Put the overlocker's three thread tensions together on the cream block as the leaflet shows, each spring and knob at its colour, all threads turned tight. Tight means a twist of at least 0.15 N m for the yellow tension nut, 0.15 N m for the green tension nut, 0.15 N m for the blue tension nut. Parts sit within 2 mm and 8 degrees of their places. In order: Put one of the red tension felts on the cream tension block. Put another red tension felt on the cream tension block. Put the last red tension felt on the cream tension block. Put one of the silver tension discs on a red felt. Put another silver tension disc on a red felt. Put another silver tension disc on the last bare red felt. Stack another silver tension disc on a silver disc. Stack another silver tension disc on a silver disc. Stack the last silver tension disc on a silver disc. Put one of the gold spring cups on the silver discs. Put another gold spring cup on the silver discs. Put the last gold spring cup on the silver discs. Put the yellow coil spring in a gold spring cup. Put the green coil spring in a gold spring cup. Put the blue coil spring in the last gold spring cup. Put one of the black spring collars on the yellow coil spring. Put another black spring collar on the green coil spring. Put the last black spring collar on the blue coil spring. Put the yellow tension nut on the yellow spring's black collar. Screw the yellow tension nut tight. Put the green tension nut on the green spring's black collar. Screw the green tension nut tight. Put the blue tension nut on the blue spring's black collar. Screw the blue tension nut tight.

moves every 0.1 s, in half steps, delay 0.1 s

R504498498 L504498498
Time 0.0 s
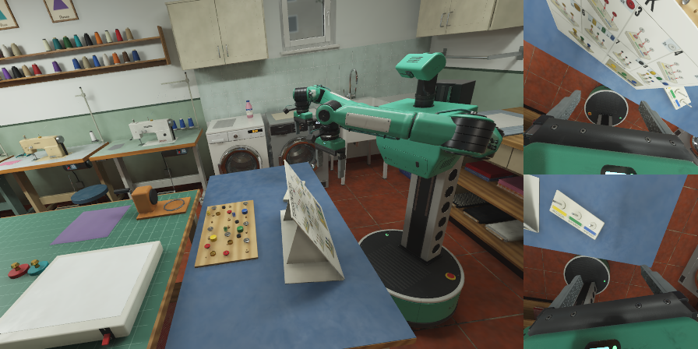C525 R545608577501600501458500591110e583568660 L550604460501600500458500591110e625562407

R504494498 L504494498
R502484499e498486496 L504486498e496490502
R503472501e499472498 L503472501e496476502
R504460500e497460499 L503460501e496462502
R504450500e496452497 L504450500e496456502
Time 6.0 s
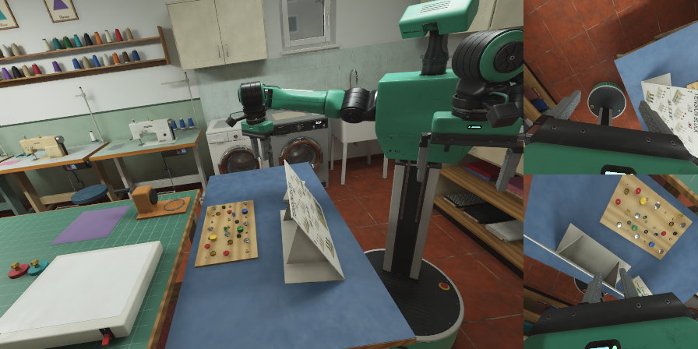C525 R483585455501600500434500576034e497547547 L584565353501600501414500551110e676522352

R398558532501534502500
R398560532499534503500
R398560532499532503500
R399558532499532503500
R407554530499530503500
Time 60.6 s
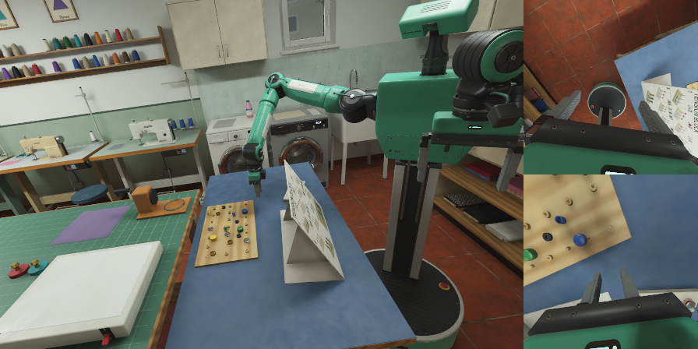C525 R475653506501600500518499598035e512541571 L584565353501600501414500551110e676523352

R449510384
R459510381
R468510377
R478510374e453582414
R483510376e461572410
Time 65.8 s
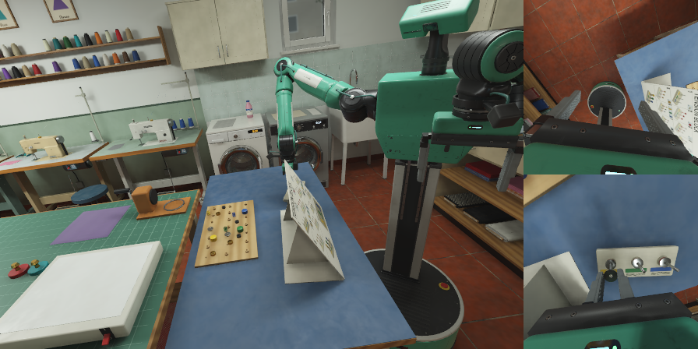C525 R517651524501600500519499598024e529522580 L584564353501600501414500551110e676522352

R503510501
R501516502
R503518501
R503522501
R502532499
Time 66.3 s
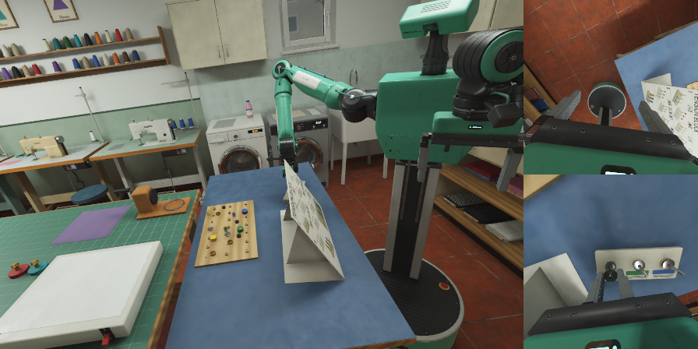C525 R517655524501600501519499598025e526525579 L584564353501600501414500551110e676522352

R502542499
R500540500
R501520502
hold
hold
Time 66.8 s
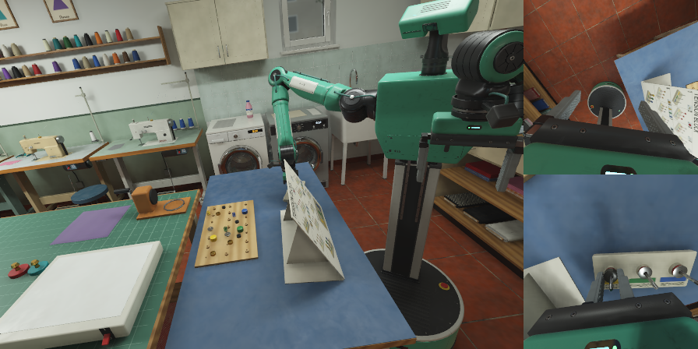C525 R517663524501600500519499598024e521531577 L584565353501600501414500551110e676522352

R503498501
hold
R503498501500500500511
R503498501
hold
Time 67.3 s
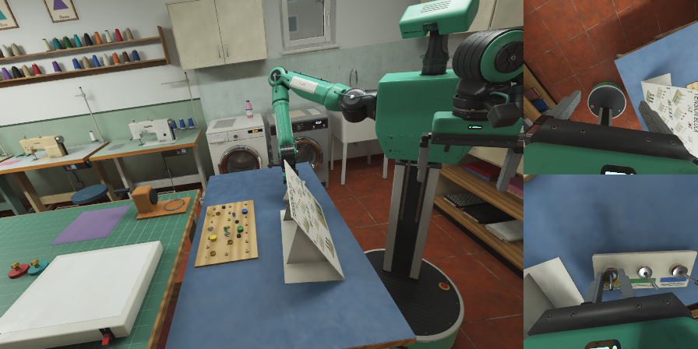C525 R517663524501600500519499598035e521531577 L584564353501600501414500551110e676522352

hold
R503496501
R503480501
R503462501
R503446501e532466515
R498440501e538462517
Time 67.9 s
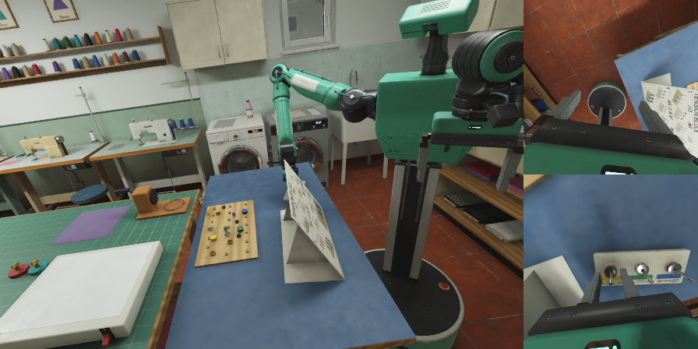C525 R517656524501600501519499598035e525526579 L584564353501600501414500551110e676522352

R473448500
R442466501
R407486494500502500500
R385500483
R382508466500504500500e453556484
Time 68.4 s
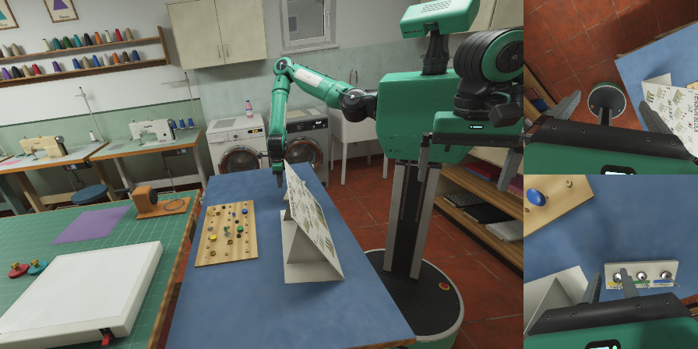C525 R499649522501600501520499598035e526524578 L584564353501600501414500551110e676522352

R387510450
R395510432
R403512421501502502500
R410512412499504503500
R415512409499504503500
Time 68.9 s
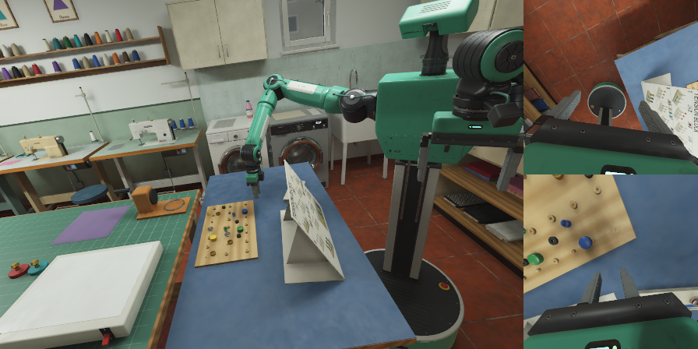C525 R471653504501600500523499597035e511543569 L584564353501600501414500551110e676523352

R419512404
R423512402501502502500
R426510396501504502500
R433512395
R440514401500504504500e463574406
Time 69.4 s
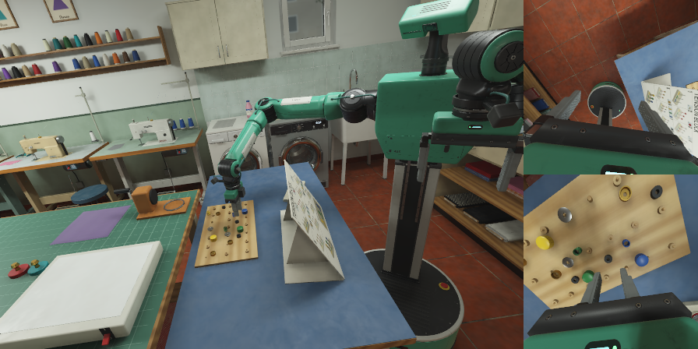C525 R451657477502600501525499597035e498566550 L584564353501600501414500551110e676522352

R451516413
R466518434
R480522456
R490514480
R499504494
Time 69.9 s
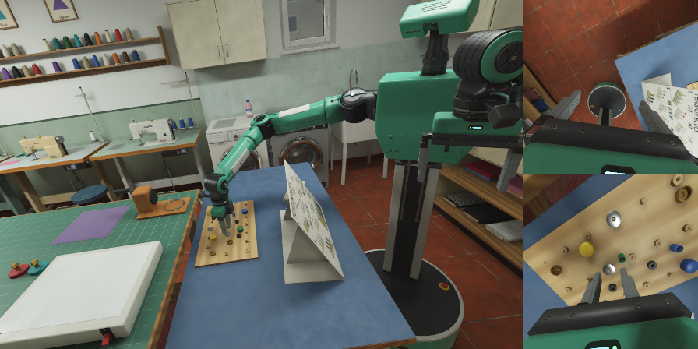C525 R443662461500600501526499596035e493576534 L584565353501600501414500551110e676522352

hold
R503498501500500500500
hold
R503496501
R503498501
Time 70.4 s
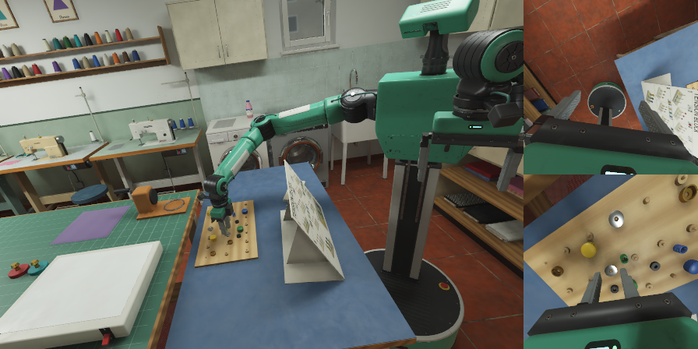C525 R443662461500600501526499596035e493576534 L584564353501600501414500551110e676522352

R503508501
R503520501500502500500
R504524500
R503520501
R503510501
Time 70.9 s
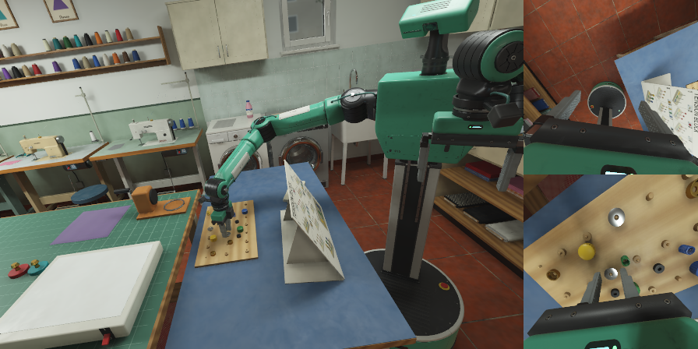C525 R443667461500600501527499596035e493578533 L584565353501600501414500551110e676522352

hold
hold
hold
R503496501500500500465
hold
hold
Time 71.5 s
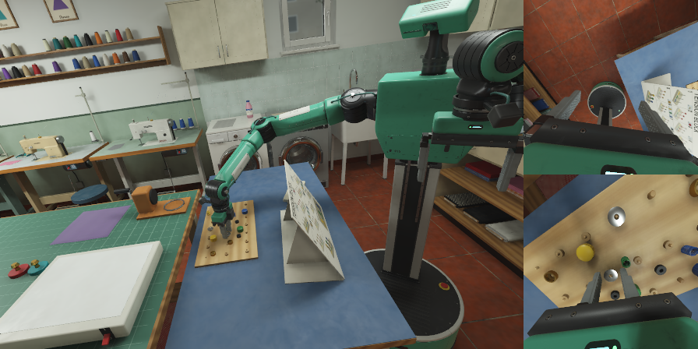C525 R443668461501600501527499596025e493578533 L584564353501600501414500551110e676522352

hold
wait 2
R503478501
R505460504
R512450528
R527456556
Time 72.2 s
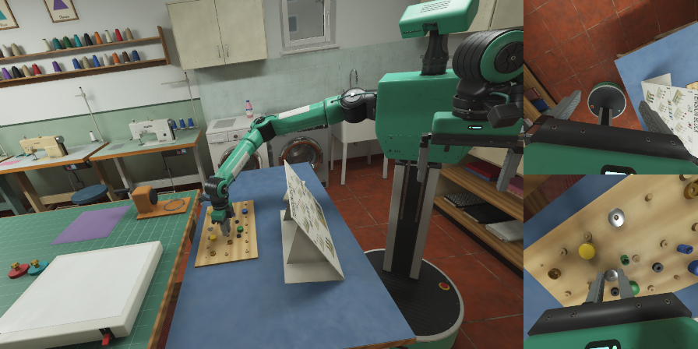C525 R443663462500600501527499596024e494575536 L584565353501600501414500551110e676522352

R542464586
R554476605
R562482612
R568484611
R573486607
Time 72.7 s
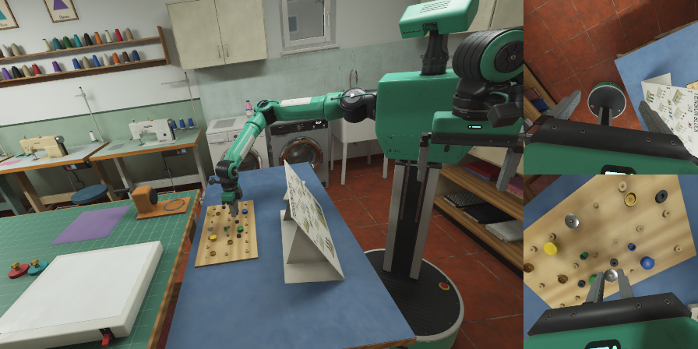C525 R455656486500600501527499596024e502556559 L584564353501600501414500551110e676522352

R577486606e548422563
R580486603e555422559
R584484598e559422553
R590486596e559426544
R593484589
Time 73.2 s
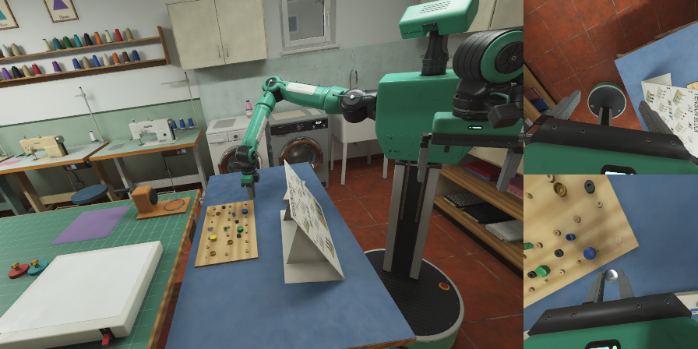C525 R475652513500600501527500596024e517534574 L584564353501600501414500551110e676522352

R600486581
R607486573500498500500
R614486560e558440522
R617486552e557448518
R613490541e550460515
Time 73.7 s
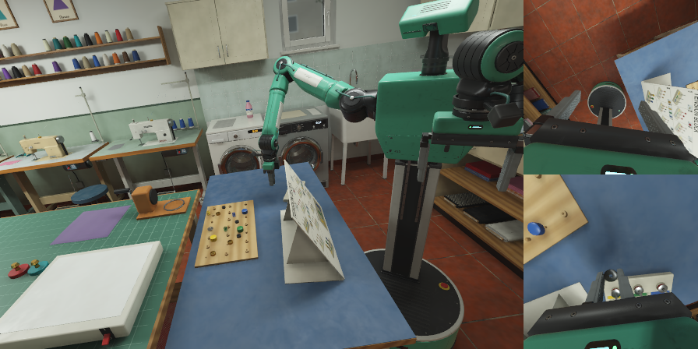C525 R502649533500600500527500596024e533517581 L584564353501600501414500551110e676522352

R601498531
R577508519
R551514512
R526512507
R510504502
